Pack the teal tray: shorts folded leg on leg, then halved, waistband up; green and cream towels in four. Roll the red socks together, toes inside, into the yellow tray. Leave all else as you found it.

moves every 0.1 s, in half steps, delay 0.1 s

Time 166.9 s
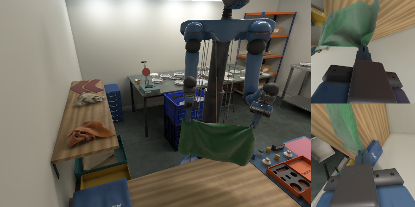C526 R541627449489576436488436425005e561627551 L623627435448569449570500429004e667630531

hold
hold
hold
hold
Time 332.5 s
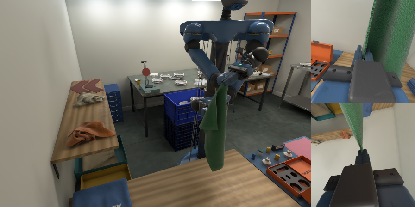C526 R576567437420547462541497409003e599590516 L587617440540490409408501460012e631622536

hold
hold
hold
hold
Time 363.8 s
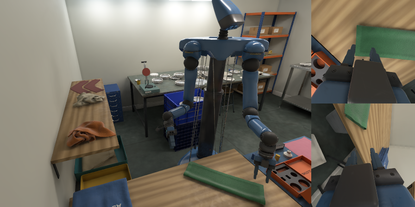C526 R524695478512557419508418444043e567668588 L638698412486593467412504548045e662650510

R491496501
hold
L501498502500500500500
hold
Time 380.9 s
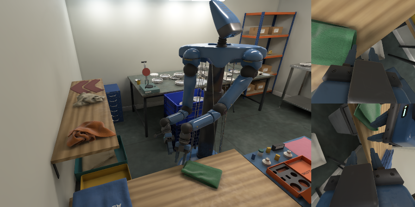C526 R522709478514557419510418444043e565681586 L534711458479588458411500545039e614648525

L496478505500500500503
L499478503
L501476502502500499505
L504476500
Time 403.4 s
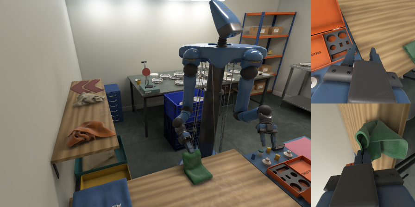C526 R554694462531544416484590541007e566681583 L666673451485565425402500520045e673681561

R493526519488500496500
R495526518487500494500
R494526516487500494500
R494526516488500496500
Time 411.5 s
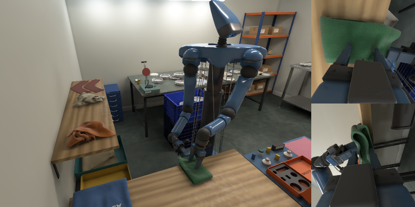C526 R550716474535504406499600504044e569681590 L557713457478597492465500594068e627654517

R497508507491500497508
R497510507491500497500
R497510507491500497510
R499510506491500497500
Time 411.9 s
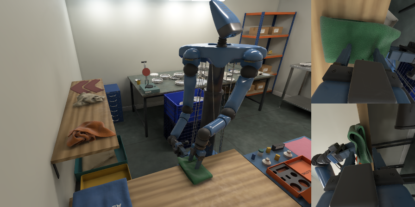C526 R549719475535496406502600496061e567681588 L557713457478597492465500594068e627654517

R499510506488500496500
R500510500488498496500
R501508494488500496500
R502504492491500497500
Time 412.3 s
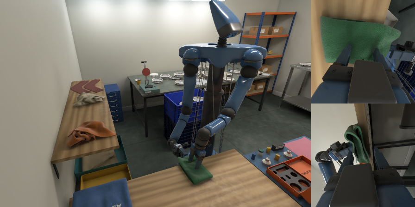C526 R549721476535486407505599487064e565681584 L557713457478597492465500594068e627654517

R503504493496500498500
hold
R500500500500500500500
hold
R500500500
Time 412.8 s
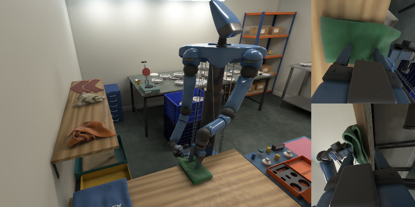C526 R549721475534483408506599484064e563681581 L557713457478597492465500594068e627654517

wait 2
R502500499
R504500495
R505500492
R503498491
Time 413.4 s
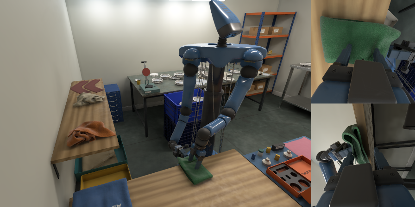C526 R550721474534483408506599484064e563681581 L557713457478597492465500594068e627654517

R505498490
R505500490
R503500491
R503498491
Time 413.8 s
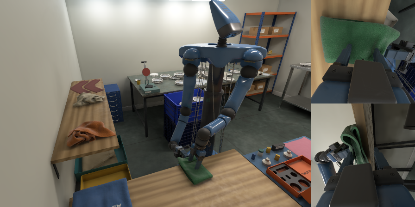C526 R551721472534483408506599484064e562680579 L557713457478597492465500594068e627654517

R506498491
R506496491498500501487
R501492494
R499490498500500500476
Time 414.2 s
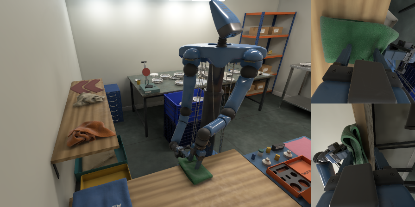C526 R552720470535482408506598483064e562680578 L557713457478597492465500594068e627654517

R501490502
R501490502500500500470
R500490500503500501500
R501490497506500501490
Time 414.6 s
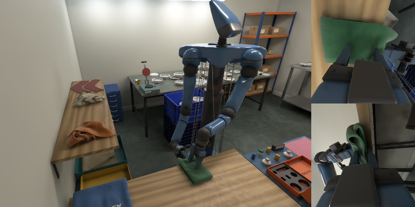C526 R552718470535483408506599484027e563681580 L557713457478597492465500594068e627654517

R501492497504500502490
R501496497503500501491
R501498497500500500492 L501502502499500498503
R499498498500500500495 L501502502499500498503
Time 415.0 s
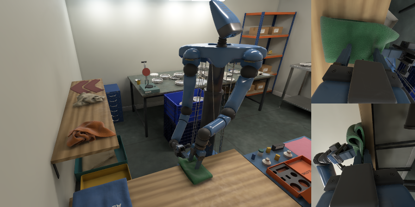C526 R552717470535486407505599487010e564681582 L557713457479597492465500594068e627654517

R500498500500500500495 L501502502500500500503
L500502500500500500503
hold
L501502502
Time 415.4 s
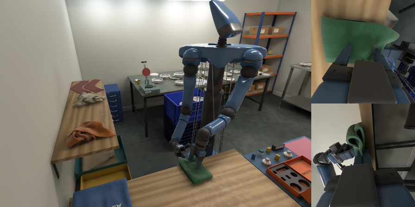C526 R552717470535486407505599487008e564681582 L557713457479597492465500594071e627654517

hold
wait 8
R500496500
R500494500500500500511
R500492500
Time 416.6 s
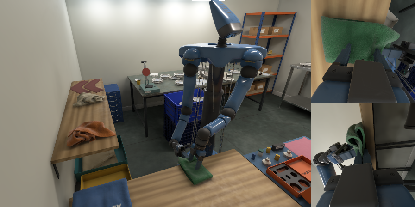C526 R552717470535486407505599487008e564681582 L557713457479597492465500594071e627654517

R500488500500500500524
R500486500
R499490503500500500516
R499490503
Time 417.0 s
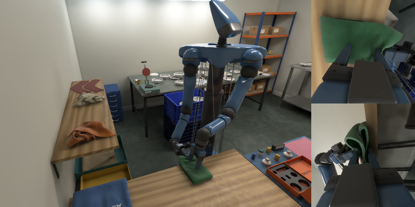C526 R552714470535486407505599487038e565681584 L557713457479597492465500594071e627654518

R501490502500500500509
R500490500
R498490501500500500505
R498492501
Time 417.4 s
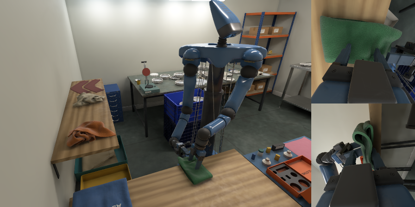C526 R552712470535486407505599487055e566681585 L557713457479597492465500594071e627654518

R500494500
R501496502
hold
hold
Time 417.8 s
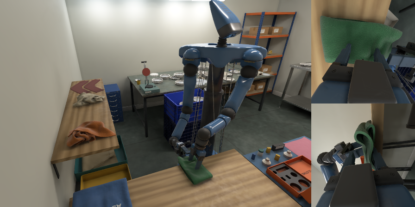C526 R552711470535486407505599487055e566681586 L557713457479597492465500594071e627654518

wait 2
R499500498503500501495
R501502497506500501485
R502506499507500503500
R501508497509500503475
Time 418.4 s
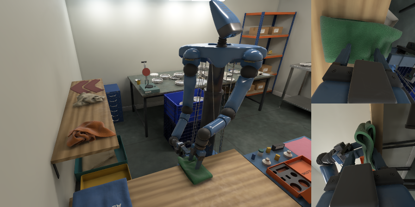C526 R552712470535489407504599489055e566681586 L557713457479597492465500594071e627654518

R501508497509500503500
R501506497507500503492 L500502500
R501506497
R502506496500500500490
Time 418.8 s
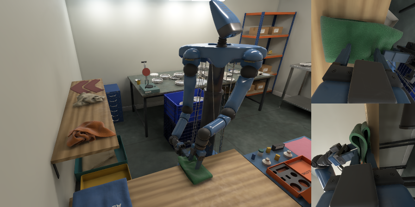C526 R552714470535496406501600496023e567681587 L557713457479597492465500594071e627654517

R502508496
R501506497500500500493
R502506499500500500493
R502504499500500500495
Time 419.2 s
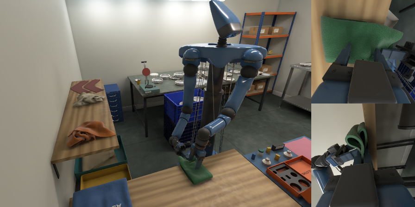C526 R552715469535496406501600496010e566681586 L557713457479597492465500594071e627654517

R502502499500500500495
hold
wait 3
R500498500
hold
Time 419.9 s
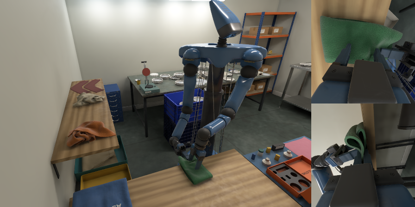C526 R552716469535496406501600496009e566681586 L557713457479597492465500594071e627654518

hold
hold
hold
L503486501500498500500
L507470500499496503500
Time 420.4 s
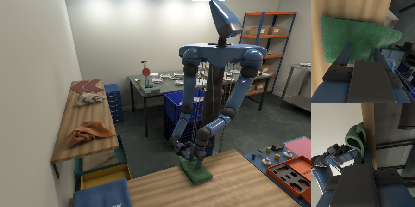C526 R552716469535496406501600496009e566681586 L557713457479597492465500594071e627654518

L512454500498496504500
L519444500499494506497
R500500500503500501500 L528442499497492507500
R500500500506500501500 L534444497495490508500
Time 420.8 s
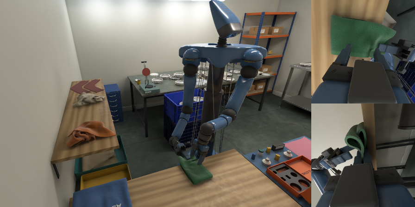C526 R552716469535496406501600496009e566681586 L561702457476596490461500592071e629657519

R502494499509500503500 L541452493495486508500
R501486497512500504500 L547458491497484509492
R500476496515500505500 L553464490495484510500
R501470494512500504500 L556470488494486509496
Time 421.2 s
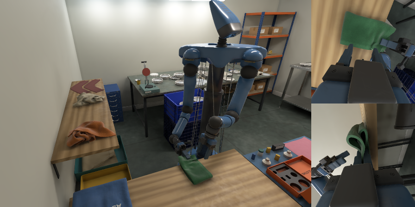C526 R552714469535504406499600503009e567681588 L570692456471594483451500587060e636663522

R502466496512500504500 L556474488494486509500
R502464496512500504500 L558474487495486508497
R501464494512500504500 L559476488495486508500
R501464494512500504500 L560478490494484509497
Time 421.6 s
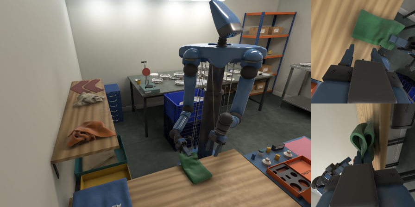C526 R553706468535513407495599513009e569681591 L583686453467591476442501582053e644668525

R501462494512502504500 L561480492494484509500
R503460493513502506500 L561480492495484508500
R503458491515502505500 L561480492494482506500
R502456489514504503500 L562480493492482505500
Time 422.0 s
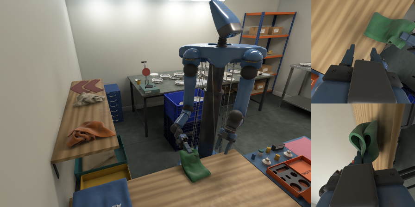C526 R553698466533524409492597522009e569681592 L597681451464587467432500574050e652672528

R502454489512504504500 L563480495492482505500
R503450491512504504500 L563480495492482505497
R503450491514506503500 L563482495493480507500
R502450489514506503500 L564486497493480507500
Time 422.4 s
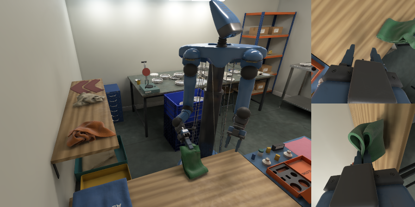C526 R554687464529533410490594532009e568681589 L611677450466583457422501563050e658675533

R503452491514504503500 L565488498492482505500
R502454492515504505500 L564488497492482505500
R501458494515506505500 L565490498492482505500
R499464498512508504500 L567494500492482505500
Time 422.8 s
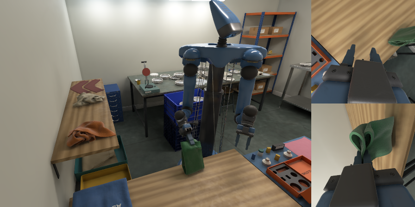C526 R554677462524544413489590542009e566681583 L626674450469579447414500551047e664678539

R498466501511512502500 L568496499492482505500
R498468504510516501500 L567498500491482504497
R496470505507518500500 L567498500491484504497
R495472508507518500500 L568498502491484504500
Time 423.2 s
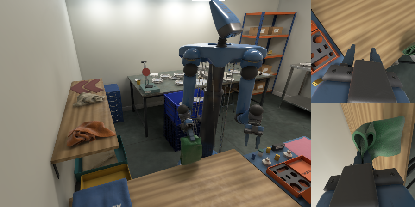C526 R554669462515550415492586550009e565680578 L641673450474574438408500539047e669680546

R495474510507516500500 L568500502489484502497
R494476513510518501500 L568500502491484501500
R495476515510518501500 L566500503492484503500
R495480515507516500500 L564500504491484504500
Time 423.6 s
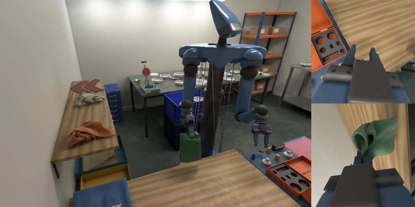C526 R552664465503556417499583556008e565680576 L656673450480568430404500528044e672681554

R497486514507514500500 L554502503492488503500
R496490512504510500500 L537500502494492502500
R497496507502506499500 L517500501
R498500501 L504500500
